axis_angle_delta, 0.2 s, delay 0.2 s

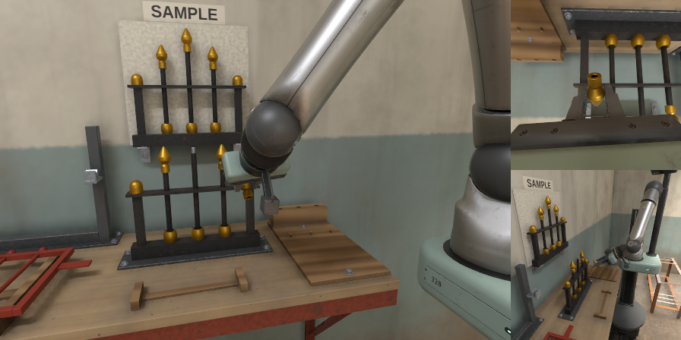R 447 -207 167, 3 -83 -55, 99 8 -7, 25. Base. Camera 550 364 312, -21 -96 -19, -98 21 -1

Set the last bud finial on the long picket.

position: 5.9 -3.0 7.2; rotation: -0.99 -0.11 -0.07 26.8; gripper: 0.0
base: 0.0 0.0 0.0
